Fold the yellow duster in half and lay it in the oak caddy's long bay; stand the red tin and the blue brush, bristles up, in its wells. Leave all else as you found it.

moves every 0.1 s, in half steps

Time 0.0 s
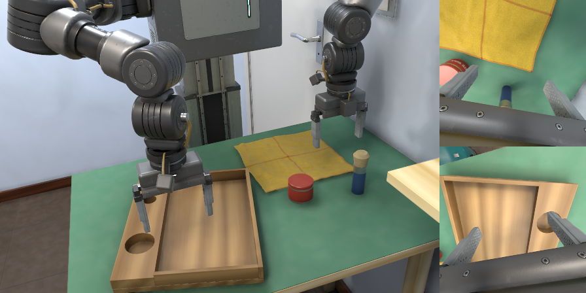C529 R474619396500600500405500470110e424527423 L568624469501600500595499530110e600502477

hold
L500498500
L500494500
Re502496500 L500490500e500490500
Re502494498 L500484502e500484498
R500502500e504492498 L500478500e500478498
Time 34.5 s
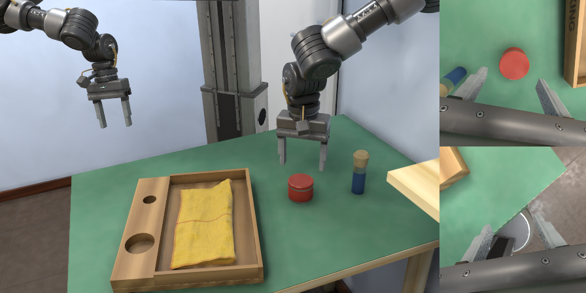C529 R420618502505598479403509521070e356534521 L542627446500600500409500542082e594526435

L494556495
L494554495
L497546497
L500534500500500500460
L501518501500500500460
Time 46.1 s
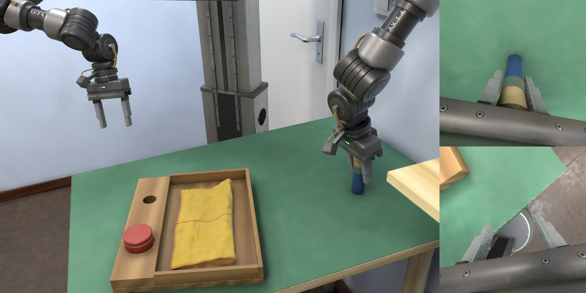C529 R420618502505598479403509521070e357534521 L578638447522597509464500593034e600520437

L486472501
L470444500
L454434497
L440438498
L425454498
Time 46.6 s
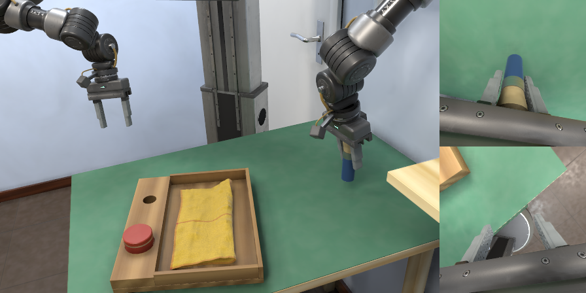C529 R420618502505598479403509521070e357534521 L569626447521597508464500593034e599516435

L410468496500498497500
L400486495
L394496497e399530445
L388500497500498500500e386520445
L389500496e378508448
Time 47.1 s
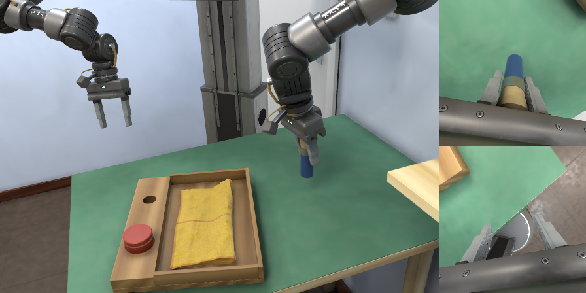C529 R420618502505598479403509521070e357534521 L543622446522597509462500593034e576522422

L391500497500498500500e372498454
L389500496e377500466
L389498496e384500477
L392498495501498501500e383490485
L394500497e388490491
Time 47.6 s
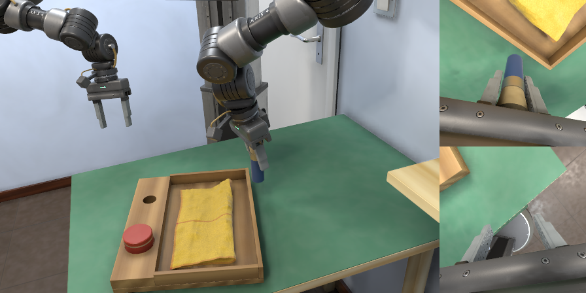C529 R420618502505598479403509521070e357534521 L514622445522597509461500592034e543522414

L392500495499498501500e395498501
L392500495
L391498494500498500500
L392500495
L391500497500498500500e399492523
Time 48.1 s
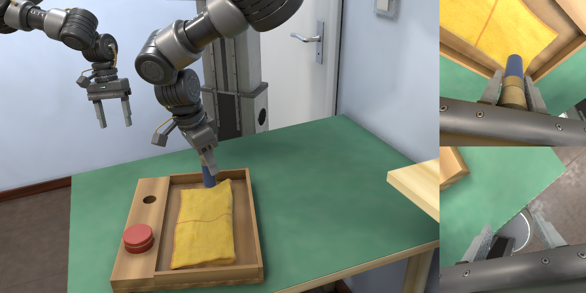C529 R420618502505598479403509521070e357534521 L486622444522597510459500591034e517522416

L396502496499498501500e400482526
L398502495499498501500e406486531
L405506496
L413510495
L425514498
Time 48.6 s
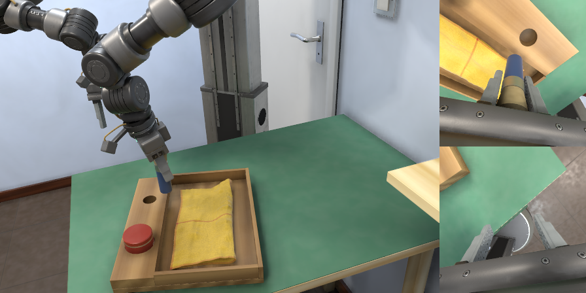C529 R420618502505598479403509521070e357534521 L462623443522597510458500591034e493521425

L440514498499498501500
L466508499
hold
hold
hold
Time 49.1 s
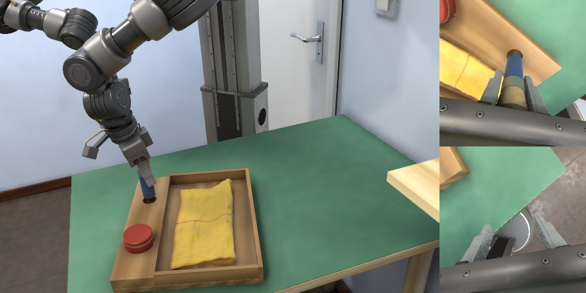C529 R420618502505598479403509521070e357534521 L452625442521597510457500590034e486522430

hold
hold
L497502497
L496506496501500499500
L499508499
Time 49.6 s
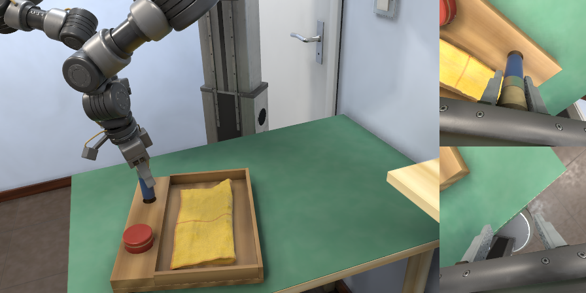C529 R420618502505598479403509521070e356534521 L451626442522597510457500590034e485523431

L500510500
L500510500
L500510500
L501510499
L503512500
